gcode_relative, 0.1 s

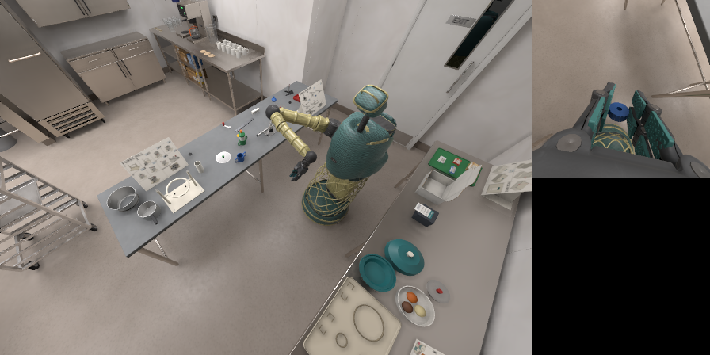R 558 -37 995, 41 -11 -91, -26 -97 0, 31. Base. Camera 1114 575 2145, -26 -51 -82, -88 48 -2

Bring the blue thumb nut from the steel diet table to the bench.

G91 G1 X0.0 Y0.0 Z0.0 A0.0 B0.0 C0.0 S19.9
M100 (base) 4.0 -0.1 -3.0
